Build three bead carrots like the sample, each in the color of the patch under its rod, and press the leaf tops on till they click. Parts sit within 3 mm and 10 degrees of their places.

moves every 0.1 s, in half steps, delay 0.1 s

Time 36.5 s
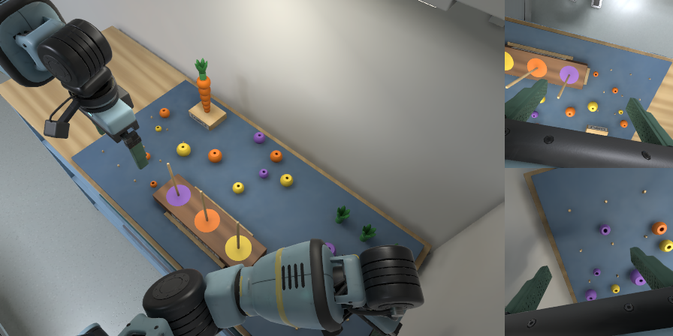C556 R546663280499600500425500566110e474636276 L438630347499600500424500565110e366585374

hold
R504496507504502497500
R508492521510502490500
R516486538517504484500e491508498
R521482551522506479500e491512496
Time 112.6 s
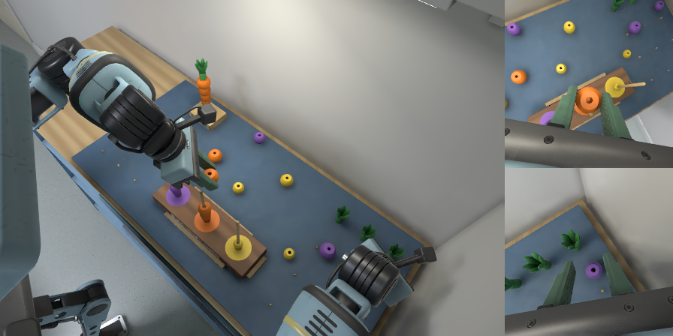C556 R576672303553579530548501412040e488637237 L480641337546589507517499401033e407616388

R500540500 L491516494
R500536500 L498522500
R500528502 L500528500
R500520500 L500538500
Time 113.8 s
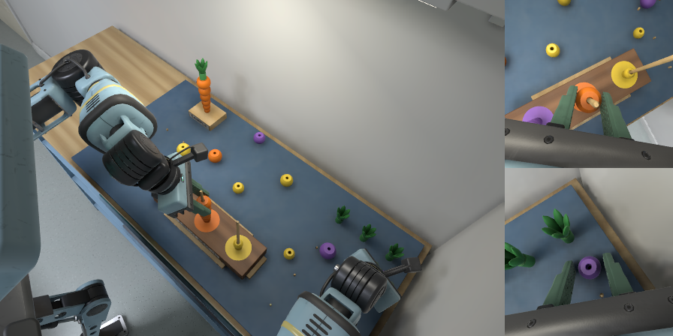C556 R576684303553580530548501412040e489643236 L476661334546589507517499401033e407627392

R500500500500500500487 L500500500500500500521
hold
hold
hold
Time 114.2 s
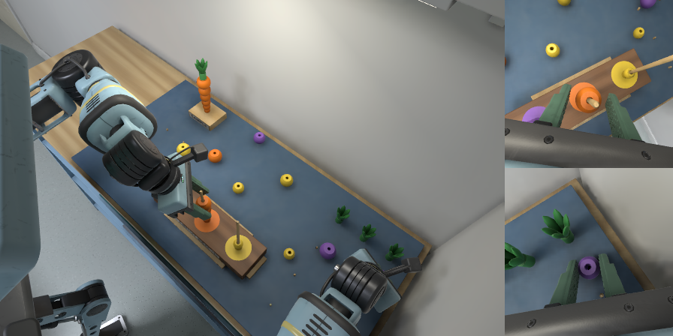C556 R576684303553580530548501412029e489643236 L476661333546589507517499401054e407627392

R500496500 L496496499
R500474500500494500500 L481486496e491486506
R493450506500488500500 L469474496e486478509
R466442523500482500500 L493468506
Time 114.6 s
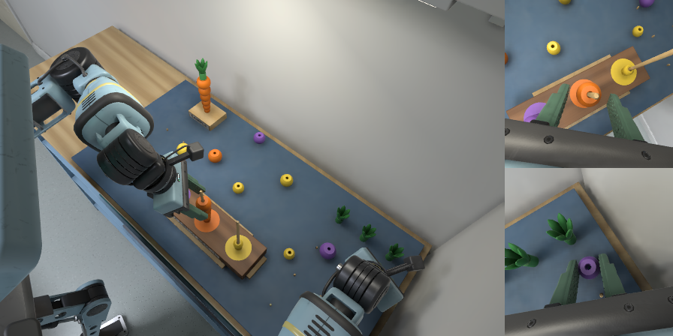C556 R575679303552579532552501414029e489641236 L473658333546588507517499401054e406624393

R438448545500478500500 L532468516
R424456556500476500500 L569478527
R416464560500474502500 L588490533
R412468561500476502500 L594498540
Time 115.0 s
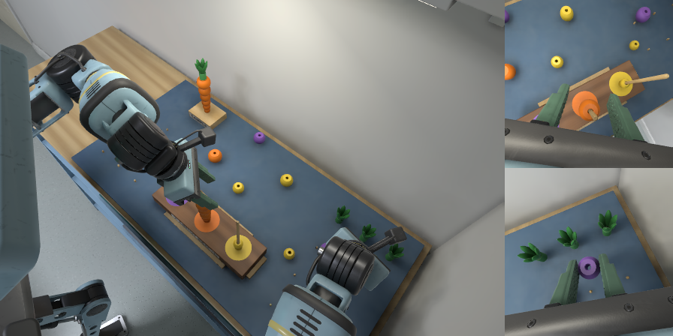C556 R562669313546579540565500424029e489637233 L483653337545589507517499401054e407623390

R408470559500476500500 L591504547
R406468558500474500500e498476500 L583514559
R404468552500476502500 L573522567
R404470548500476502500 L559530578
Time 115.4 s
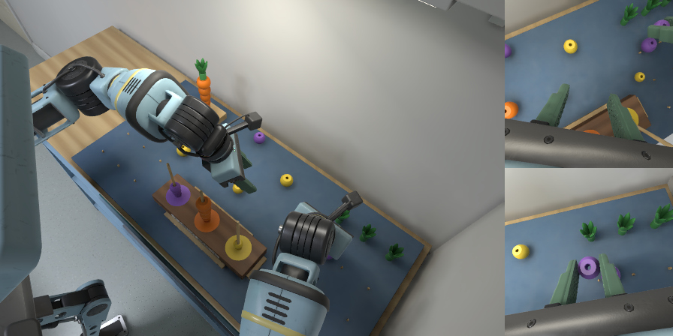C556 R541662326538579548578500437029e488633232 L502655349545589507517499401054e413625384

R403468544500474500500 L546532587
R400468541500474500500 L531534594
R397468537500476502500 L518532596
R396468531500476502500 L506528599
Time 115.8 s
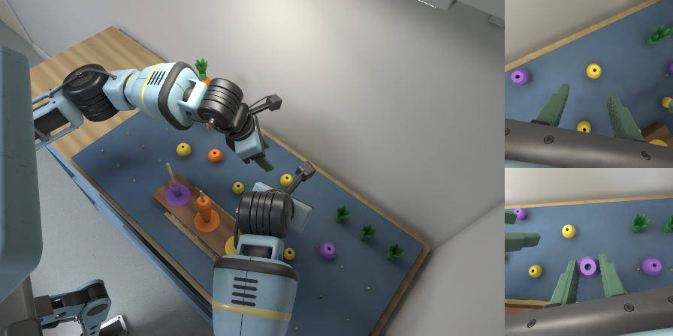C556 R519655336529579554588500453029e488629233 L510662368545589507517499401054e414630385

R395468527500476500500 L496526601
R394468521500476500500 L487526598
R393470518498474502500e494478511 L484528593
R395468515498474502500e493474514 L489532576
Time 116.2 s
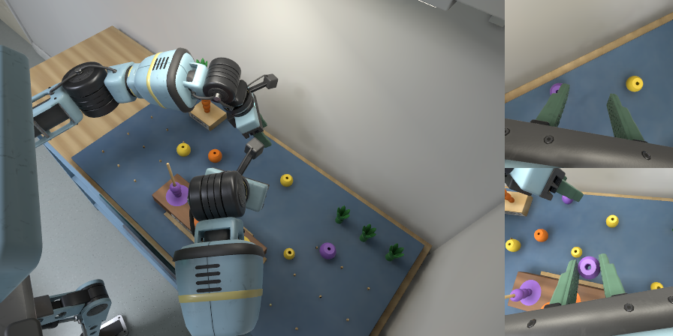C556 R493647342517579559596500472029e486624236 L508669392546589507516499401054e408635393

R394468511500476500500 L492534551
R393472507500476500500 L495524526
R395470505500476502500
R409474504500480502500
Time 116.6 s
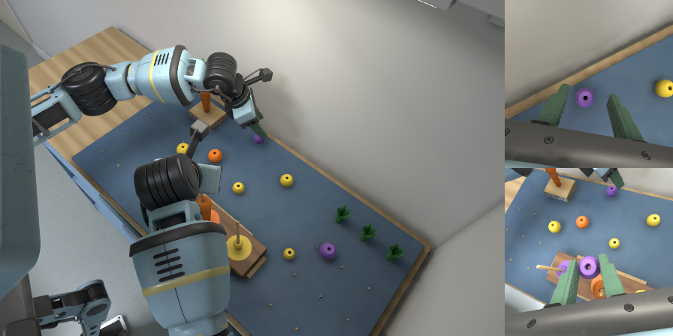C556 R469640344505579561600501490029e485620240 L507674399546589507516499401054e406638395

R433480503500484500500 L500500500
R464490503500490500500
hold
R500500500
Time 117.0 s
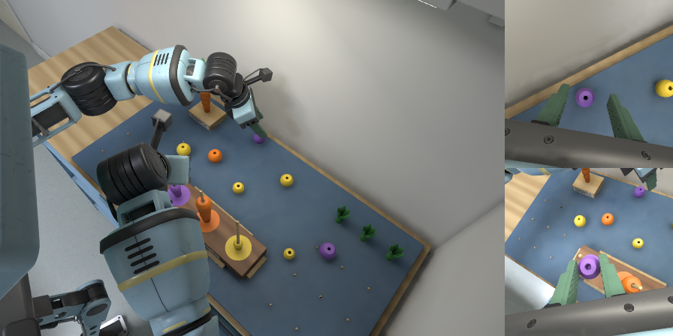C556 R460638345501579561600500498029e484618242 L507674399546589507517499401054e406638395

hold
R497500505 L500502500
R486506523 L500518500
R478510541 L500536500
